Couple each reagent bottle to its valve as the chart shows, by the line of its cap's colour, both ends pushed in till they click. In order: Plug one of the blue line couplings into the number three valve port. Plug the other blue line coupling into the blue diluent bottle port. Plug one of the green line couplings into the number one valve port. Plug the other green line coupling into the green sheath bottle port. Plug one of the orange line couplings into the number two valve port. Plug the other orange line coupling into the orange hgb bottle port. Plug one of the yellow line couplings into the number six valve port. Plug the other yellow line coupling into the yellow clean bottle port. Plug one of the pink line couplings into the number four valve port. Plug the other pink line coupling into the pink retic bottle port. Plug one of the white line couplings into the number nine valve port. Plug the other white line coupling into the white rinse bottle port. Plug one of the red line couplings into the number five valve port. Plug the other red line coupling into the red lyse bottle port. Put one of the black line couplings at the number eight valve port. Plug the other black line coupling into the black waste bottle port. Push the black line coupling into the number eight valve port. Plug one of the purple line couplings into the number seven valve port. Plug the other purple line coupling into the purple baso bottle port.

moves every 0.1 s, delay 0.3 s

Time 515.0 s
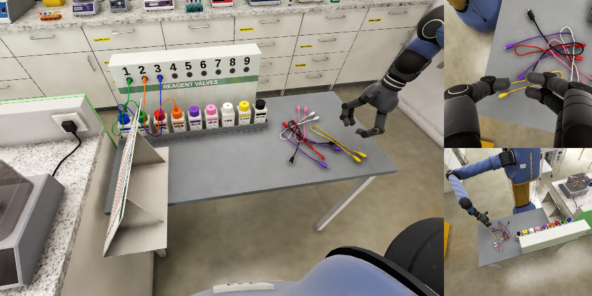C550 R624641388476597493467499594026t500475658i515524660m485524660e685549296

R501498499500504500500
hold
hold
R499500498500501500500t500498500i500502500m500502500
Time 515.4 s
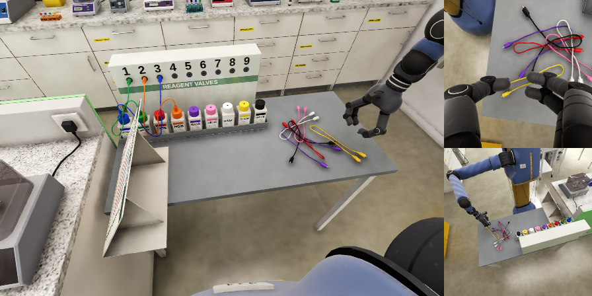C550 R625641388475597495476499597026t500475658i515524660m485524660e686551292

R500501497
R500500497500502500500
R500500498
R501500498501502500500
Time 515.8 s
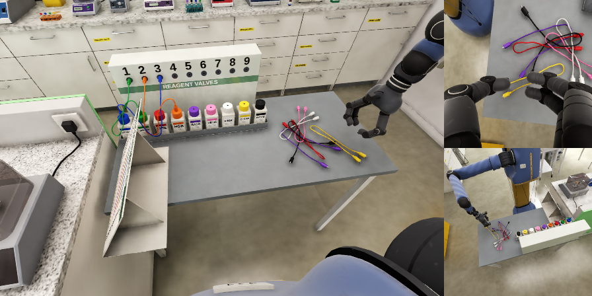C550 R626642388475597495477499597028t500474658i515525660m485525660e686551292

R502500497
R502499497500502499500
R504502497500507499500e502503495
R509508496500515499500
